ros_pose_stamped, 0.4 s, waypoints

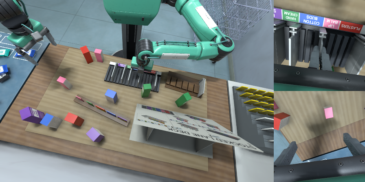R 515 -366 253, -1 0 -100, 92 -38 -1, 110. L 483 72 72, 0 0 -100, 17 99 0, 3. Base. Camera 876 19 728, -39 5 -92, -3 100 7
right_pose: {position: {x: 0.5146, y: -0.3655, z: 0.2531}, orientation: {x: -0.831, y: -0.556, z: 0.002, w: 0.002}}
right_gripper: {position: 0.1100}
left_pose: {position: {x: 0.4828, y: 0.0725, z: 0.0718}, orientation: {x: -0.085, y: -0.996, z: 0.000, w: 0.000}}
left_gripper: {position: 0.0033}
base: {forward: 0.0000, left: 0.0000, turn_left: 0.000}

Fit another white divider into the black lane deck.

right_pose: {position: {x: 0.5146, y: -0.3653, z: 0.2531}, orientation: {x: -0.831, y: -0.556, z: 0.002, w: 0.002}}
left_pose: {position: {x: 0.4823, y: 0.0719, z: 0.0601}, orientation: {x: -0.085, y: -0.996, z: 0.000, w: 0.000}}
left_gripper: {position: 0.0002}
